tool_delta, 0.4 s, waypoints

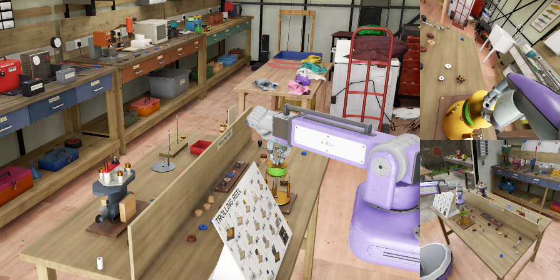R 265 720 1642, 0 100 0, 87 0 49, 13, tips 15 33 122, 24 60 122, 7 61 123, -8 29 64, -17 31 56. Base. Camera 907, 0 36 93, 100 0 0

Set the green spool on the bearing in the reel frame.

R501501558500500500487t502513495i498494498m499494497r500500499l500500501 B500500500
